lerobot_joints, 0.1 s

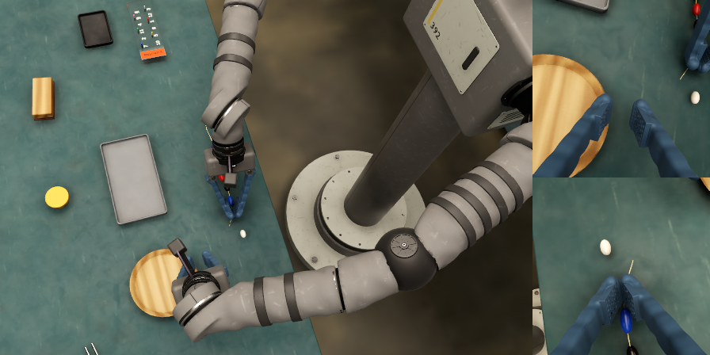R joints 69 16 -85 80 -116 67 -42, 563 97 16, 6 50 -86, 99 -11 0, 0. L joints 84 24 -109 37 -68 91 -113, 671 193 49, -13 -53 -84, -99 2 14, 20. Camera 752 478 1203, -22 -34 -92, -94 33 10
{"right_j1.pos": 69.1, "right_j2.pos": 15.9, "right_j3.pos": -85.5, "right_j4.pos": 79.9, "right_j5.pos": -116.3, "right_j6.pos": 66.7, "right_j7.pos": -41.8, "right_grip.pos": 0, "left_j1.pos": 84.0, "left_j2.pos": 23.9, "left_j3.pos": -109.3, "left_j4.pos": 37.2, "left_j5.pos": -68.4, "left_j6.pos": 91.0, "left_j7.pos": -112.9, "left_grip.pos": 16}

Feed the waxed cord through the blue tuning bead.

{"right_j1.pos": 68.4, "right_j2.pos": 16.1, "right_j3.pos": -84.5, "right_j4.pos": 79.2, "right_j5.pos": -113.3, "right_j6.pos": 66.0, "right_j7.pos": -47.5, "right_grip.pos": 0, "left_j1.pos": 84.0, "left_j2.pos": 23.8, "left_j3.pos": -109.3, "left_j4.pos": 37.1, "left_j5.pos": -68.4, "left_j6.pos": 91.0, "left_j7.pos": -112.9, "left_grip.pos": 16}
